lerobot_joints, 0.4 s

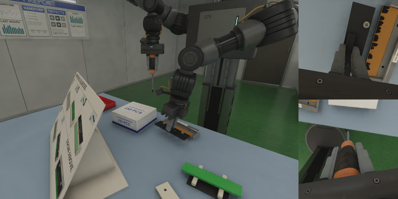R joints 122 33 -124 137 -60 8 -12, 386 -235 256, 0 0 -100, 34 -94 0, 29. L joints 84 -2 -115 67 -54 10 62, 548 -24 59, -5 -22 -97, -98 18 1, 12. Torso joints 803. Base. Camera 1035 232 392, -75 -56 -36, -60 80 0
{"right_j1.pos": 122.4, "right_j2.pos": 32.8, "right_j3.pos": -124.2, "right_j4.pos": 137.4, "right_j5.pos": -60.1, "right_j6.pos": 7.7, "right_j7.pos": -11.6, "right_grip.pos": 26, "left_j1.pos": 83.8, "left_j2.pos": -1.6, "left_j3.pos": -114.7, "left_j4.pos": 67.1, "left_j5.pos": -53.8, "left_j6.pos": 10.0, "left_j7.pos": 62.0, "left_grip.pos": 11, "t1.pos": 803.1, "forward.pos": 0.0, "left.pos": 0.0, "turn_left.pos": 0.0}

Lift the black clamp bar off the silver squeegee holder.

{"right_j1.pos": 122.5, "right_j2.pos": 32.9, "right_j3.pos": -124.2, "right_j4.pos": 137.3, "right_j5.pos": -60.1, "right_j6.pos": 7.8, "right_j7.pos": -11.7, "right_grip.pos": 0, "left_j1.pos": 81.0, "left_j2.pos": -4.9, "left_j3.pos": -117.2, "left_j4.pos": 55.4, "left_j5.pos": -51.9, "left_j6.pos": 14.5, "left_j7.pos": 56.3, "left_grip.pos": 0, "t1.pos": 803.1, "forward.pos": 0.0, "left.pos": 0.0, "turn_left.pos": 0.0}
